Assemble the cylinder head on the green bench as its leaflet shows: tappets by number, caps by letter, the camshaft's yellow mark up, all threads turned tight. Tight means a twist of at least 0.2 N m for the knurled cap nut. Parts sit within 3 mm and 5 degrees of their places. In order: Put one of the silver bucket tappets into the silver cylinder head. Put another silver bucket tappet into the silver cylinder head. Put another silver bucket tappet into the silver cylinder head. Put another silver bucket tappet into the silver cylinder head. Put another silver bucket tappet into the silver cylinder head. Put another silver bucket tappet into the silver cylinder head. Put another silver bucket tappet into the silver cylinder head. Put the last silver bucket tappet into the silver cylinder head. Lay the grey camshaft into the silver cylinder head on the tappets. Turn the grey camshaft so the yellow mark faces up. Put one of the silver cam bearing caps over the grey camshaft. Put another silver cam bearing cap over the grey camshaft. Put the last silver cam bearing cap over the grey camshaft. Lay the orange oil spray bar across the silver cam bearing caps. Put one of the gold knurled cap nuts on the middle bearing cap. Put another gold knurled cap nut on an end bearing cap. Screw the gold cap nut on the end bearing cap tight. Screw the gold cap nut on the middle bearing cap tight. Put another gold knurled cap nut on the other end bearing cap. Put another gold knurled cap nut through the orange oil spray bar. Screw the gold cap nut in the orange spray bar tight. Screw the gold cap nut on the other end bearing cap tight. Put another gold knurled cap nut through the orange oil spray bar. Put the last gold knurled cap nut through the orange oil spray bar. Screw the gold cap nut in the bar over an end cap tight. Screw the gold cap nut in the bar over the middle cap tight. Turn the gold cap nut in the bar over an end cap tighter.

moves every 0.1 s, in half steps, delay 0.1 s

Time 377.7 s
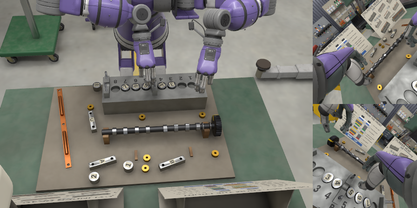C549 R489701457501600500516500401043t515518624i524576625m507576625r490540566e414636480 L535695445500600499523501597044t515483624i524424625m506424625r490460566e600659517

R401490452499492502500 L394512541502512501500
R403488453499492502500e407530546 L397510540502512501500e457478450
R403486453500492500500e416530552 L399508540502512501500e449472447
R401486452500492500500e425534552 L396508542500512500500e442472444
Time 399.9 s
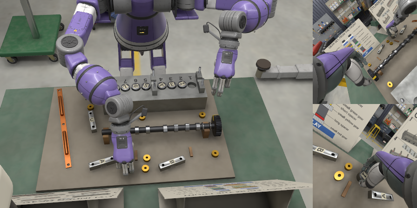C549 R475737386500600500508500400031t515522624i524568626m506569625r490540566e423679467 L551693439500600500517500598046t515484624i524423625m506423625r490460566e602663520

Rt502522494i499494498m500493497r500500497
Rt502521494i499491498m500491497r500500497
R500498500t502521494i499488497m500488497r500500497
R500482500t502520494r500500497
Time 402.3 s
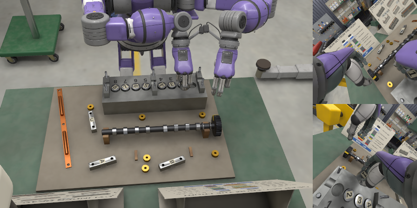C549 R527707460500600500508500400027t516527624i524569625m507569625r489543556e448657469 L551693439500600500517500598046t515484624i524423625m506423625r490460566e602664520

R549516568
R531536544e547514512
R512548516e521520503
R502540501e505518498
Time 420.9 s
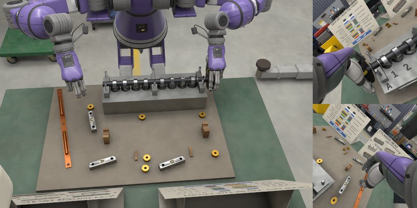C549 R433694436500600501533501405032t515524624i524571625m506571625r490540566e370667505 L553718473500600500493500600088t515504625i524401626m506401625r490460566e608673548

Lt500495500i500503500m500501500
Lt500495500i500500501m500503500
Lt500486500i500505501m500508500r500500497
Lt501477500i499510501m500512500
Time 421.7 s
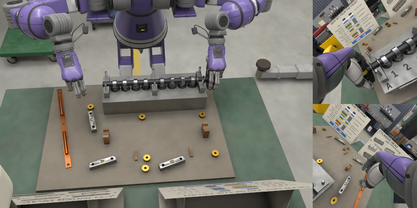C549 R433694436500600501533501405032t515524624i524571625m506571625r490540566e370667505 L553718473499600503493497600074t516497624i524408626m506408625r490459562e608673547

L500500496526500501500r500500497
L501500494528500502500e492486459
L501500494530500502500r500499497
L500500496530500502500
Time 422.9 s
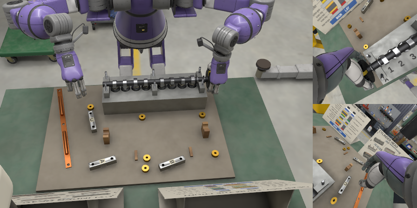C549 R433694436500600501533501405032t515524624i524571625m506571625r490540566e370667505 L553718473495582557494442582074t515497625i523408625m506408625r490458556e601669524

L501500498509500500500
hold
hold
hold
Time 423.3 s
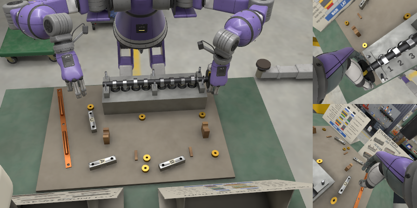C549 R433694436500600501533501405032t515524624i524571625m506571625r490540566e370668505 L553718473495578562494438578075t516498624i524407625m507407625r490458556e600668521

Lt500487500i500505500m500507499
Lt500499500i500500501m500501500
Lt500501500i500499500m500499500
Lt500501500i500499500m500499500
Lt500502500i500498500m500498500
Lt500502500i500497500m500497500
Lt500509500i500495501m500492500r500501504
Lt500507500i500494500m500494500r500502506
Lr500502506
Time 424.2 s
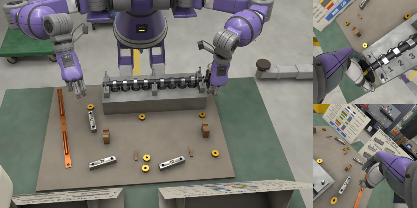C549 R433694436500600501533501405032t515524624i524571625m506571625r490540566e370668505 L553718472495578562494438578090t515506625i524401626m507401625r490458558e600668521

Lr500501506
L499496497
L500486489r500500503
L500474480
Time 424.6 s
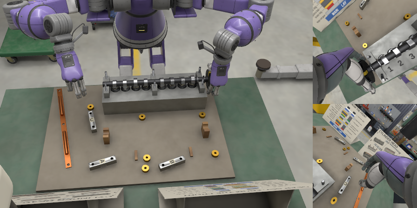C549 R433694436500600501533501405032t515524624i524571625m506571625r490540566e370668505 L553717472495578562494438578093t515507624i524400626m507399625r490460565e600668521

L502464472
L501454468498500499500
L501448468492502499500
L497452468485506500500
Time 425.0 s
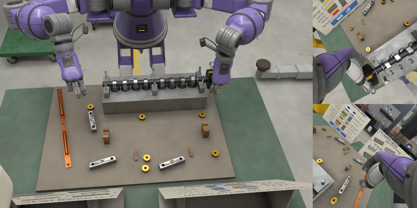C549 R433694436500600501533501405032t515524624i524571625m506571625r490540566e370668505 L553709466495579561494439579093t515507624i524400626m507399625r490460566e597666517

L496464470476510500500
L493474471470512499500
L493478471468512499500
L493478471467512500500e508490517
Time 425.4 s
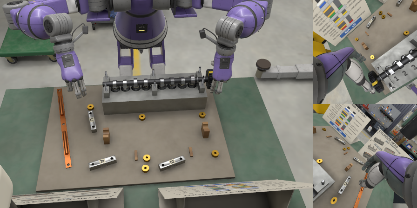C549 R433694436500600501533501405032t515524624i524571625m506571625r490540566e370668505 L552702459499589546500454589093t515507624i524400626m507399625r490460566e597663517

L495478472469512501500e510496518
Re498494504 L495478472468512503500e510502518
L495480472468512503500e511506518
R500498500498500499500 L495478472467512505500
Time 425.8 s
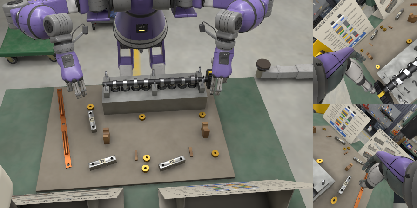C549 R433694436500600501533501405032t515524624i524571625m506571625r490540566e370667505 L551698452502597525508475596093t515507624i524400626m507399625r490460566e598663520

L495482472467510505500
L496484474472510503500
L496486480479508504500
L499492488488504503500
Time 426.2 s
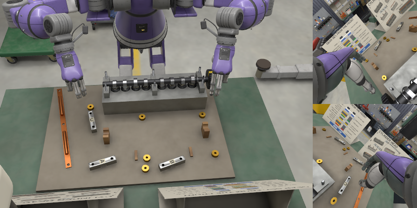C549 R433694436500600500533500405032t515524624i524571625m506571625r490540566e370667505 L550694446501600504516496599093t515508624i524400626m507399625r490460566e601664524

hold
hold
hold
B501498500
B503491500
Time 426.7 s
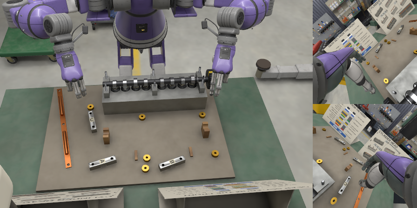C549 R433694436500600500533500405032t515524624i524571625m506571625r490540566e370667505 L550694445500600500517500599093t515508624i524400626m507399625r490460566e601665525

L498500499 B506482500
B509475499
B510472499
B509475499
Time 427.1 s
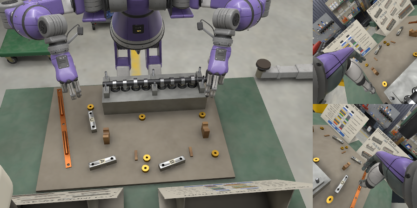C549 R427694433500600500533500405032t515524624i524571625m506571625r490540566e364667503 L544694442499600500517500599093t515508624i524400626m507399625r490460566e595665522

B507482500
B503492500
hold
hold
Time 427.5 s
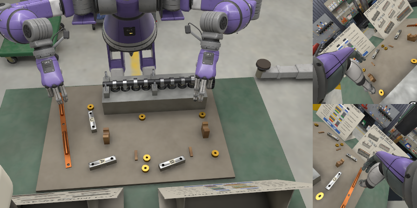C549 R419694429501600501532500405032t515524624i524571625m506571625r490540566e356667499 L536694438500600500517500599093t515508624i524400626m507399625r490460566e587664518

hold
hold
hold
hold
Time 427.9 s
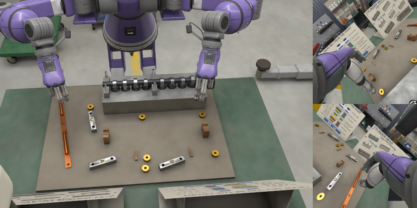C549 R419694430500600500532500405032t515524624i524571625m506571625r490540566e356667500 L537694439500600500517500599093t515508624i524400626m507399625r490460566e588664518

hold
R504506502t500494500i500505500m500505500 L483506490499506497500t500505499i500494498m500495500
R507514503t500489500i500510500m500510500 L460514478498514495500
R510520502t500484500i500515500m500515500 L430526464498524490500
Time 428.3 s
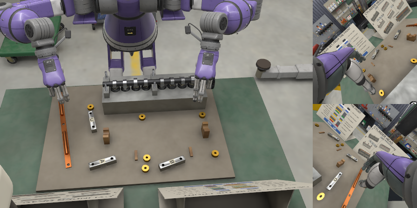C549 R420695430500600500532500405037t515521624i524573625m506573625r490540566e356667500 L534694437501600500520500598096t515510624i524398626m507396625r490460566e587664517

R510520502t500483500i500517500m500517500 L413530454497530488500
R515524505500502500500t500482500i500517500m500518500 L402534450495534487500e447500423
R516530507t500483500i500516500m500518500 L402534450494534489500e442500428
R520536509t500485499m500514500 L404534450494534489500e440504434
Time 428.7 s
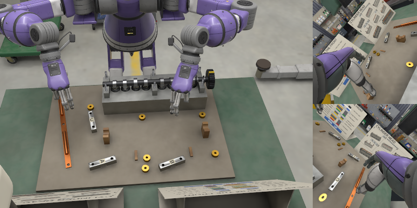C549 R423699431500600501532500405080t515499625i524595626m506595626r490540566e356668499 L517701427509600497541499591096t515512623i524396625m507394625r490460566e579665503

R522538510500502500500i500507499 L402536450492534490500e435508436
R523540508i500504499 L400536449490534489500
R521540507 L404536450490532489500
R523538508498502499500 L402534450489534491500
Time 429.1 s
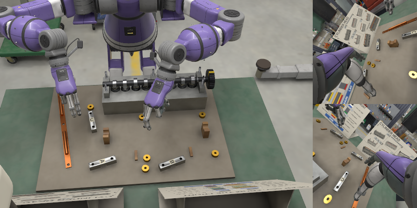C549 R427707432500600501531501405096t515488623i524605625m506606626r490540566e357670498 L497708417516598489561499579096t515512623i524396625m507394625r490460566e565666489

R523540508 L407536449489534491500
R525540509 L405536449488536492500e414518457
R523540508 L404536450488534492500
R520540509500502500500 L402534450487534494500
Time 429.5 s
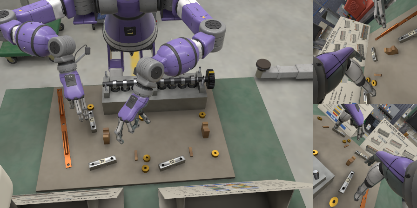C549 R432715434500600500530500405096t515488622i524606624m506606626r490540566e358673496 L477715406518596478579499561096t515512623i524396625m507394625r490460566e548670479

R518540508 L404536450487534494500
R519538506 L407536449485534493500
R515534505 L416538453486530496500
R511530505e508506493 L440544467490522498500
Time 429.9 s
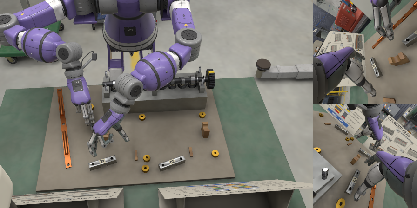C549 R436723436500600500529500404096t515488623i524606624m506606626r490540566e360676494 L457723395516593466591499541096t515512623i524396625m507394625r490460566e526676473

R505524502500502500500 L472544483494510499500
R504520502 L493530492
R502518501
R500512500 L500502500
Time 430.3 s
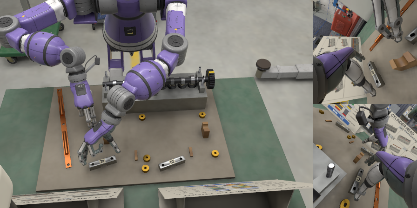C549 R437728436500600500528500404096t515488623i524606624m506606626r490540566e361678492 L451730391514591462594500534096t515512623i524396625m507394625r490460566e514682473

hold
hold
hold
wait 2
L501510498500502500500
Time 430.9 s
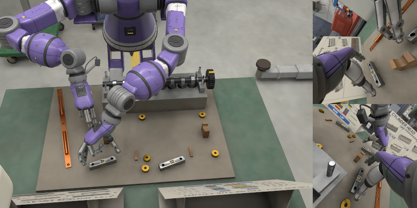C549 R437730436500600500528500404096t515488623i524606624m506606626r490540566e361678492 L451730391514591462594500534096t515512623i524396625m507394625r490460566e515682473

L501522498
L499532497
L499532497
L500530500
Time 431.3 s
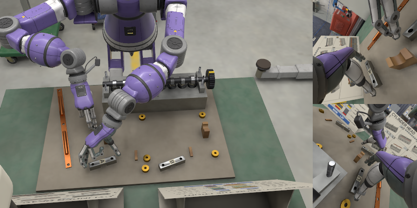C549 R437730436500600500528500404096t515488622i524606624m506606626r490540566e361678492 L451735391513591462594500533096t515512623i524396625m507394625r490460566e514684473

L502524501
L501514498
hold
hold
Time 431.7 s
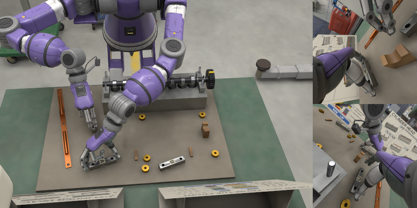C549 R437730436500600500528500404096t515488622i524606624m506606626r490540566e361678493 L451739391513591462594500533096t515512623i524396625m507394625r490460566e513687474

Lt500492501i501500500m500503500
Lt500490501i500501500m500508500
Lt500493501m500512500
Lt499493502i500503501m500501500
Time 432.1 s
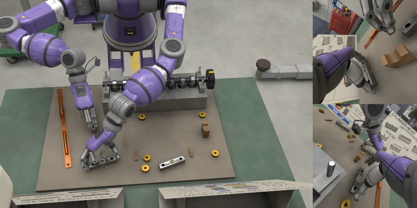C549 R437730436500600500528500404096t515488622i524606624m506606626r490540566e361678492 L452739391513591462594500534095t516508623i524396625m507399625r490460566e513687474

Lt499484503i500507502m500502501r500500498
Lt500473503i500511503m500506501r500500497
L500498500t501471503i499512503m499510501
L500482500r500500497e503482497
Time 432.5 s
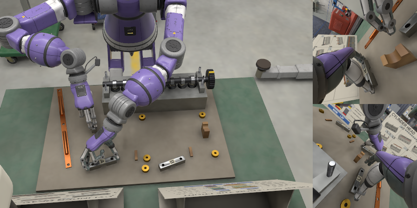C549 R437730436500600500528500404096t515488623i524606624m506606626r490540566e361678492 L452739391513591462594500534093t514507624i524397625m507400626r490460564e513687474

L505462504501504498500t502473502r500500497
L525450522499514497500m500510500
L549450542500526500500r500500497
L566458554500534500500
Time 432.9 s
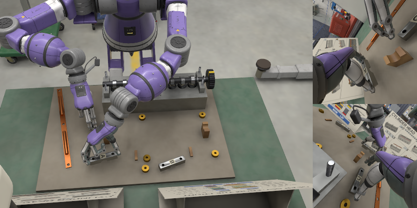C549 R437730436500600500528500404096t515488622i524606624m506606626r490540566e361678493 L454732394512591460596499527093t515506624i523397625m506399626r490460560e517683473

L569468557502538501500i500513503r500499497
L570472560502540501500
L570472560502540501500e587500526
L572472559502540501500i499513503r500499499e579498529
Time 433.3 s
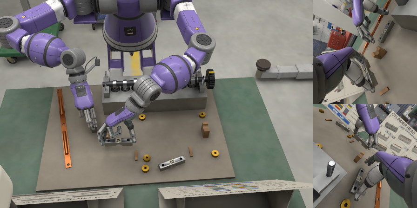C549 R437730436500600500528500404096t515488623i524606624m506606626r490540566e361678493 L468725406501591459600500501092t515505625i524397625m507399626r490459557e539683476

L572472559502540501500e570498529
L572470559502540501500
L570472560501540498500r500499499
L571472561501540498500
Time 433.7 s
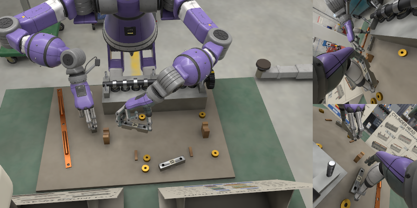C549 R437730436500600500528500404096t515488623i524606624m506606626r490540566e361678493 L482719418489591460596500473092t516505625i524397625m507399626r490458556e555682483

L570474558503538499500
L571472556502540501500
L570472558502540501500
L569472557503538499500e534490526
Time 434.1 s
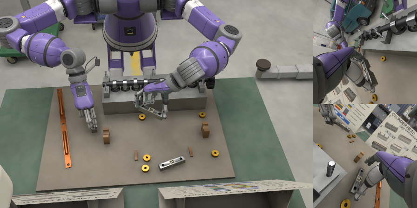C549 R437730436500600500528500404096t515488622i524606624m506606626r490540566e361678493 L496713430479591464585500448092t516505625i524397625m507399626r490457556e565682489

L570472558503540499500e535484529
L570470558500540500500
L570472558500540500500
L570472558503540499500
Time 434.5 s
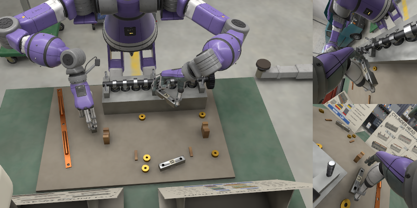C549 R437730436500600500528500404096t515488623i524606624m506606626r490540566e361679492 L510707442470591471568499427092t516505625i524397625m507399626r490457556e572680496

L570472558503540499500t500476501
L569472555501540498500
L569472555501538498500e522484525
L566474554503538499500e521482527
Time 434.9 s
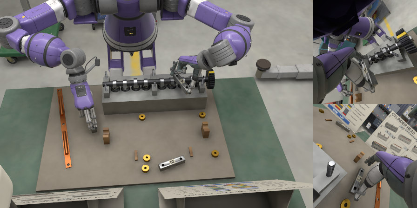C549 R437730436500600500528500404096t515488623i524606624m506606626r490540566e361678493 L524702455464591481545499411092t515505624i524397625m507399626r490457556e578679501

L564474553502538501500e525460533
L556478547500534500500e525436537
L553478543501530498500e521414540
Re500496500 L547482541501528498500e512412541
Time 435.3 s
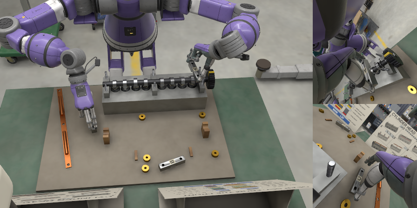C549 R437730436500600500528500404096t515488623i524606624m506606626r490540566e361679492 L536697466460591491521499402092t515505624i524397625m507399626r490457556e583671508

L539506531502520501500e509448533
L528532521502514501500
L515534511501508498500
L505520504
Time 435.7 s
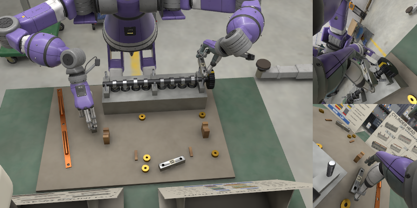C549 R437730436500600500528500404096t515488622i524606624m506606626r490540566e361678492 L543699472459591497508500400092t515505624i524397625m507399626r490457556e585660515

L500508500
hold
L500500500
hold
R500502500
R500512500 L497502501
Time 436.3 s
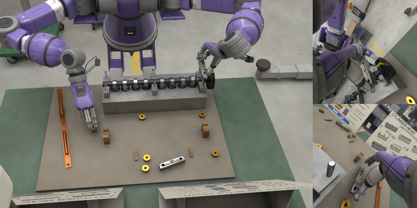C549 R437730436500600500528500404096t515488623i524606624m506606626r490540566e361678492 L544701472459591497507500400092t515505624i524397625m507399626r490457556e586661515

R502524501500498500500 L496506500500498500500
R502532501 L497516501
R500534500 L500526500
R500530500 L500534500
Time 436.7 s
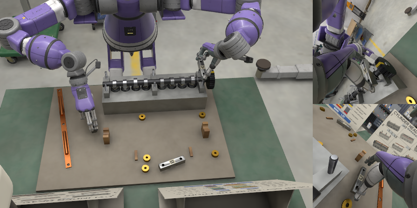C549 R437734436500600500529500404096t515488623i524606624m506606626r490540566e361680492 L543703472460591496508500400092t515505624i524397625m507399626r490457556e586662515

R501522498t500507502i500495501m500498500 L500538500
R500514500t500509502i500489501m500492500 L500540500
Rt500505502m500489500 L500534500t501482502i500510502m499508500
Rt500502501i500497500m500489499 L500520500t500494501i500503501m500503500
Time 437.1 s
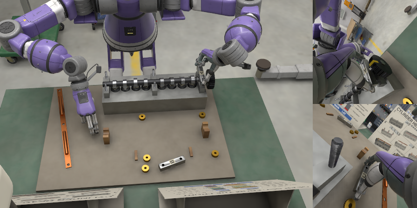C549 R437738436500600500529500404096t515489623i524600625m506603626r490540566e362682492 L543710472459591496508500400092t515505624i524397625m507399626r490457556e586665515

Rt501511503i499497501m500501500r500500499 Lt500501500i500499500m500499500
Rt500521504i499493502m500498501r500500497 Lt500501500i500499500m500499500
Rt500529504i499489502m500494501 Lt500501500i500499499m500498500
Rt500525503i499487502m500490500r500500497 Lt500501500m500497500
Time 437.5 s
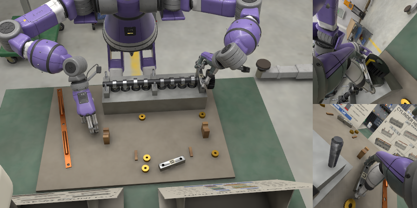C549 R437739436500600500529500404093t515492624i524599625m506600626r490540565e362682492 L543713472459591496508500400096t515508624i524395625m506398625r490457556e586666515

Rt501525502i499484502m500488500r500500497 Lt500502500
Rt501524502 Lt500502500i500498499m500498500
Rr500500497
Rr500501497 Li500497499
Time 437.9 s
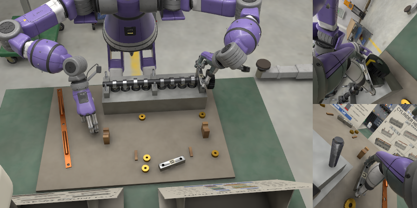C549 R437739436500600500529500404091t515493624i524599625m506600626r490540561e362682492 L543713472460591497508500400096t515511623i524396625m507395625r490457556e586666516

R500498500 L501498498
R500482500 L501480498i500497499
R500462500500498500500r500501498e499496502 L499458497500498500500t500501499i500499499r500501502e496480498
R503446503500486500500e493472506 L491444485500488500500i500501500m500499500r500501505e493474492
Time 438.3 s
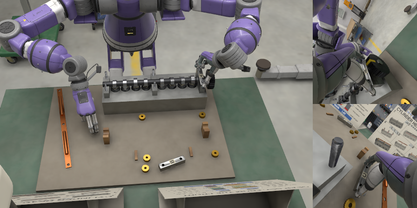C549 R437738436500600500529500404091t515493624i524599625m506599626r490541558e361682492 L543711472460591496508500400096t515511623i524393624m507395625r490457556e586666515

R505444509500474500500 L485444469501478498500t500501500r500501505e487474485
R504450511500466500500 L481470454501470498500t500501500r500501506
R505464513500462500500 L479498449501464498500r500501505
R506470511500462500500 L478514446501462498500r500501504
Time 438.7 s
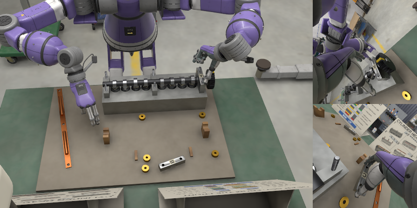C549 R438727438500600500543500410091t515493624i524599625m506599626r490542556e360677494 L541702466461592491521500402096t515512623i524394624m507394625r490459561e584661513

R508470512500462500500 L476516446501462498500
R507470514500462500500 L476516446501464498500r500500501
R505470513500460500500 L478518446501462498500r500500501e487500479
R505472513501462498500 L478518446499462497500e488498482
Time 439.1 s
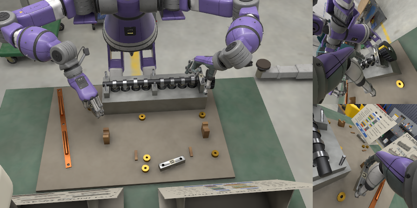C549 R439721440500600500566500425091t515493624i524599625m506599626r490542556e358675496 L536705454466593483547501412096t515512623i524394624m507394625r490460565e581662508

R506472511501462498500 L476518446498462499500e488500482
R507474514500462500500 L476520446501462498500e488506482
R508470512500460500500 L478516446501462498500e487502481
R507470514500460500500 L478514446501462498500e485500480
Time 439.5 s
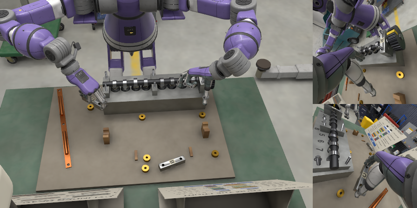C549 R440715443500600499584499446091t515493624i524599625m506599626r490542556e358673497 L532709443473593475569500427096t515512623i524394624m507394625r490460566e578662504

R505470513500462500500 L476516446500464500500e484498482
R505472513502462501500 L476518446500462500500
R505472513502462501500t500523503i499484502r500501500 L477518444501462498500
R506472511500462500500 L478516446501464498500
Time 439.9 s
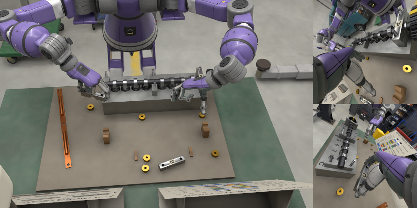C549 R441709446500600500596500472091t515493624i524599625m506599626r490542556e359672495 L527712431482594470586500448096t515512623i524394624m507394625r490460566e575662499

R508470512500462500500 L476518446500464500500
R507472514500462500500e518490480 L476518446500462500500
R507472514500462500500e517488481 L477518444501462498500
R505476513500462500500e521490479 L477516444503462499500
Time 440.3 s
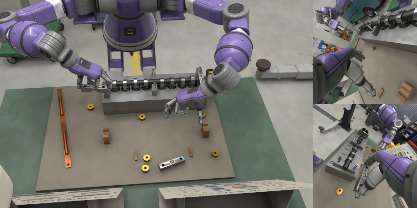C549 R443703449500600500600500499091t514492624i524599625m506599626r490543556e362671491 L523716420491594468596500473096t515512623i524394624m507394625r490460566e570663495

R506480511502462501500e521494479 L477516444502462501500
R505488513502462501500 L476518446500462500500
R507490514500462500500 L477516444500462500500
R505494513500462500500 L477516444500464500500e461500474
